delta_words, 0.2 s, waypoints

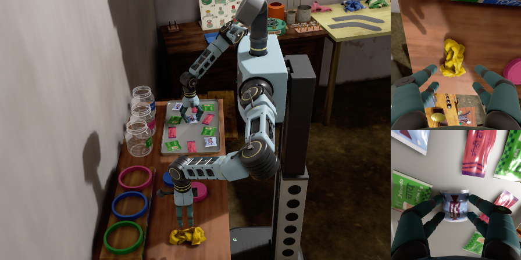R -89 1253 1840, 1 100 0, 98 -1 18, 45, tips 19 -31 131, 19 30 131, -19 30 131, -19 -30 131. L -101 1156 1079, 0 100 0, -4 0 100, 66, tips 19 41 131, 19 -41 131, -19 -41 131, -19 41 131. Base. Camera 1272, -3 59 81, 100 6 0

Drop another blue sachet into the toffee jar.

R down 2 tipaway 0 open 1t500500500i500500500m500500500r500500500 L right 0 open 1t500500500i500500500m500499500r500500500 B500500500
